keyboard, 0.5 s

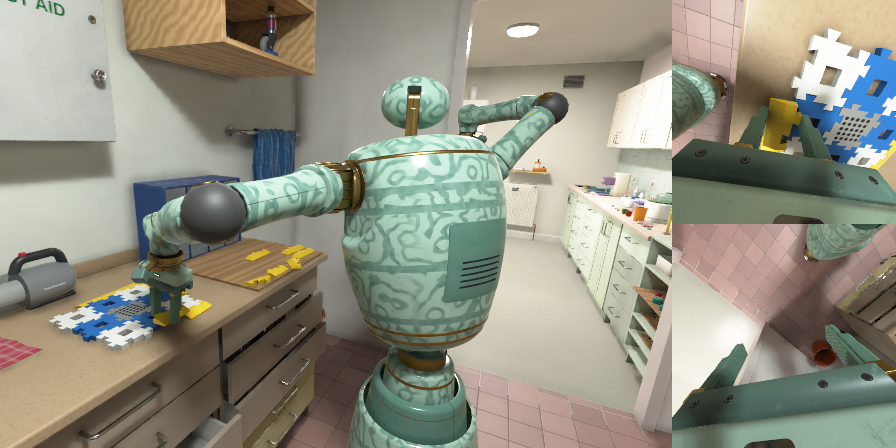R 481 117 1336, 0 100 0, -86 0 -51, 110. L -374 406 737, -10 99 5, -92 -12 36, 44. Base. Camera 445, 1 24 97, 100 -4 0

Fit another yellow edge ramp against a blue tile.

L> f4 x6
